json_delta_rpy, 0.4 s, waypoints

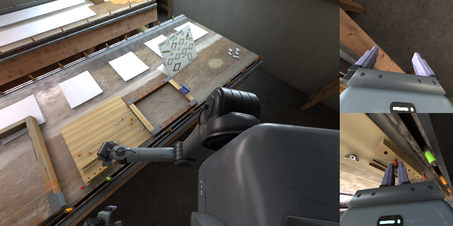R 548 -154 846, 33 9 -94, -26 97 0, 14. L 463 128 783, 0 0 -100, 0 100 0, 94. Base. Head -83 60. Camera 168 -66 1653, 6 -49 -87, -99 -12 0

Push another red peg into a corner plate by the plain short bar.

{"right": {"position": {"x": -3.2, "y": -59.0, "z": 20.6}, "rotation": {"roll": -0.1, "pitch": 0.8, "yaw": -6.0}, "grip": 0.08}, "left": {"position": {"x": 0.0, "y": -0.4, "z": 0.0}}, "base": {"forward": -0.2, "left": 0.2, "turn_left": 0.0}}
